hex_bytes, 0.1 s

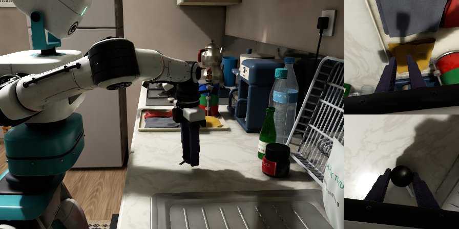R 57 396 866, 6 100 5, 34 3 -94, 51. L 67 375 1267, 53 85 3, -6 1 100, 24. Base. Camera 446, 0 29 96, 100 0 0

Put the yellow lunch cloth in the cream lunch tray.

81D7808158088077A89F6800800800800800800CF2800800800
